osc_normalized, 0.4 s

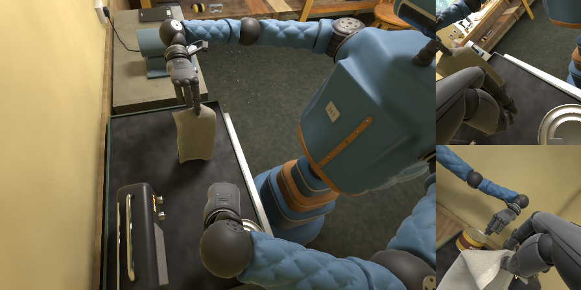R 594 -90 236, -1 54 -84, 0 84 54, 0, tips 15 40 123, 24 56 126, 6 45 64, -14 43 57. L 570 176 157, 2 -1 -100, 28 96 -1, 0, tips 13 -42 122, 24 -49 124, 6 -44 69, -13 -41 61. Camera 644 303 670, -17 -51 -84, -97 25 4

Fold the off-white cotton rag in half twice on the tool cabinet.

[-0.001, 0.454, 0.098, 0.254, -0.009, 0.002, 1.00, 0.000, 0.000, 0.000, 0.000, 0.000, 0.000, 0.000, 0.000, 0.000, 0.000, 0.000, 0.000, -0.129, 0.350, 0.010, 0.017, 0.022, -0.075, 1.00, 0.000, 0.000, 0.000, 0.000, 0.000, 0.000, 0.000, 0.000, 0.000, 0.000, 0.000, 0.000]
